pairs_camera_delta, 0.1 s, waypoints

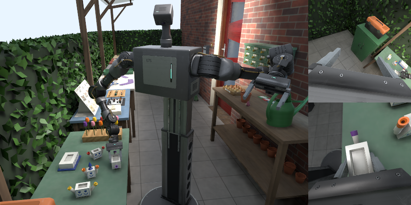R -259 394 1362, 15 96 -25, -97 10 -22, 58. L 406 -6 763, -61 71 -33, -71 -32 62, 110. Base. Camera 890, -2 -94 -35

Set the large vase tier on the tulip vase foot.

R: position x=-5 y=-26 z=-8 rotation rx=-0.4 ry=+0.7 rz=+0.2 grip=-10 | L: position x=+0 y=+0 z=+0 | base forward=+0 left=+0 turn_left=+0.0
